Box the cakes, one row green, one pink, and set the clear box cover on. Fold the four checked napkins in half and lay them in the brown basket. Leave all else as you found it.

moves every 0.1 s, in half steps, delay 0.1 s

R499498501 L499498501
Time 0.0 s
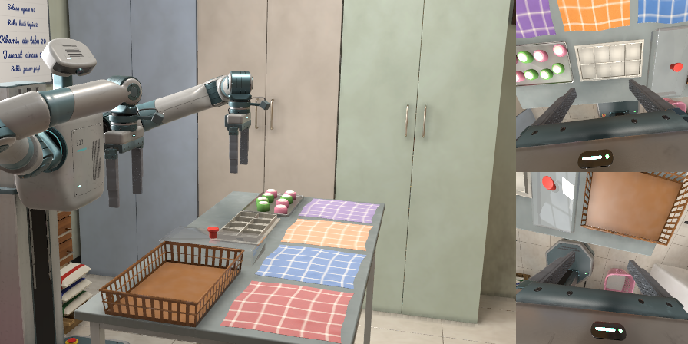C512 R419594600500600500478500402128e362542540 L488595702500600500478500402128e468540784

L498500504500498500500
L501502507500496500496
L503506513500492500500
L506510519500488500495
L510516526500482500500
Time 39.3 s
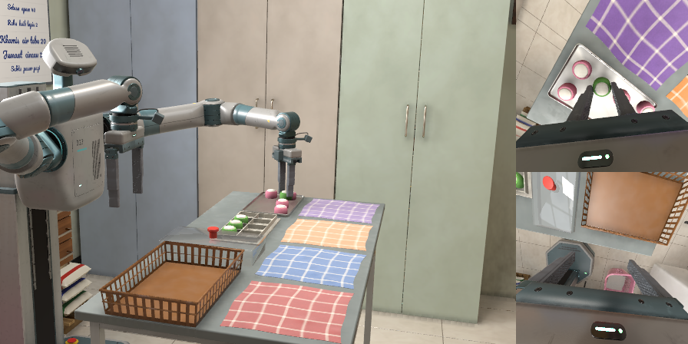C512 R420594600500600500478500402128e362542540 L530632768500600500549500413045e459563816

L493468493
L487476482
L476484467
L466488453
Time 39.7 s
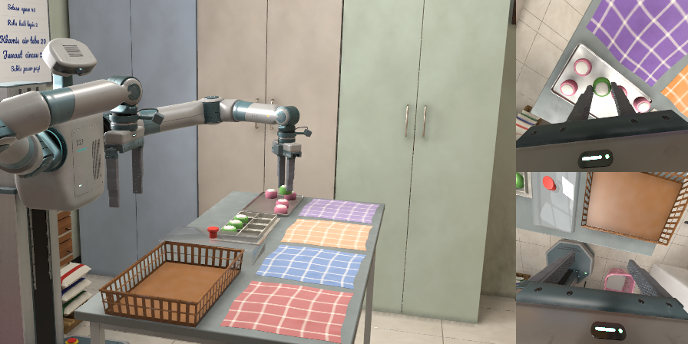C512 R420594600500600500478500402128e362542540 L529627767500600500549500413045e459561816

L456490438
L448492426e506488486
L444492419e511488479
L440494414e513486475
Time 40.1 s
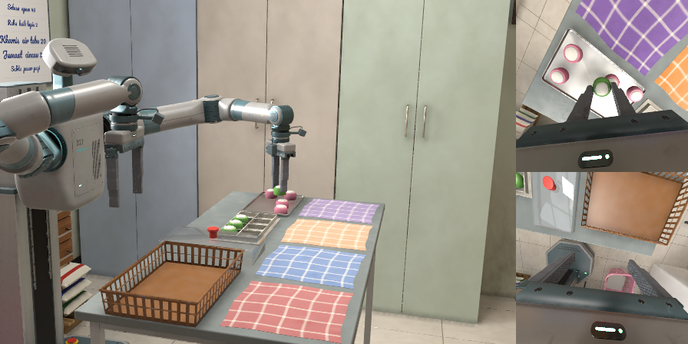C512 R420594600500600500478500402128e362542540 L522626757500600500549500413045e459559815

L443494414500500500500
L444496419
L445498420
L444498422
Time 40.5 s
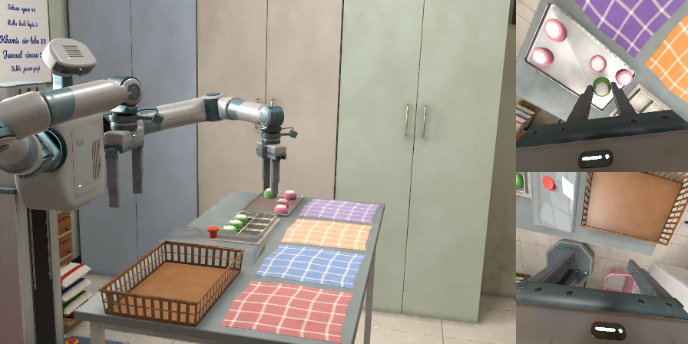C512 R419594600500600500478500402128e362542540 L514626744500600501549500413045e461557811

L442500420
L441502416
L441504416
L443504417e523494450
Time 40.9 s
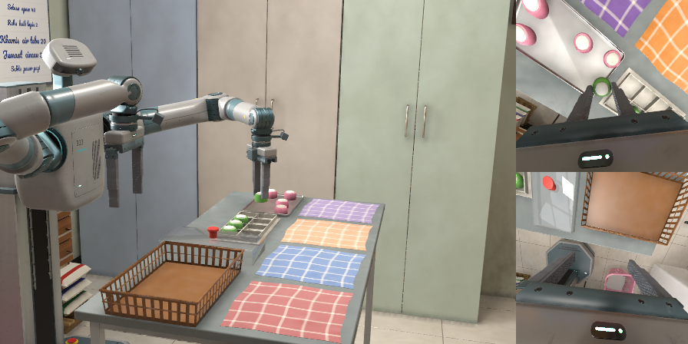C512 R419594600500600500478500402128e362542540 L505626731501600501549500413045e464556806

L446506425e520490453
L452506433
L461508447
L471508461
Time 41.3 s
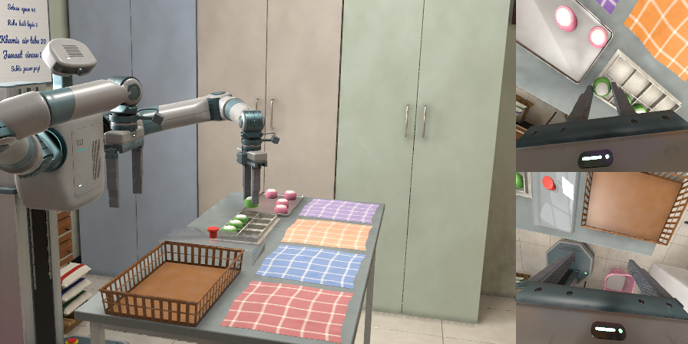C512 R419594600500600500478500402128e362542540 L497627719500600501549500413045e467555799

L481512479
L491516490
L496524498
L499530501
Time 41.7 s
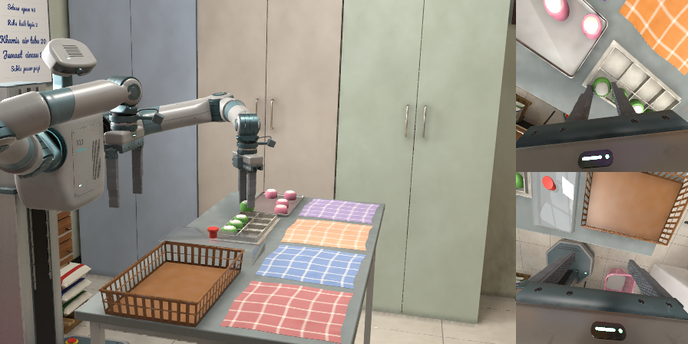C512 R419594600500600500478500402128e362542540 L494629715500600501549500413045e468555795

L499532501
L499532501
L499526501
L499520501
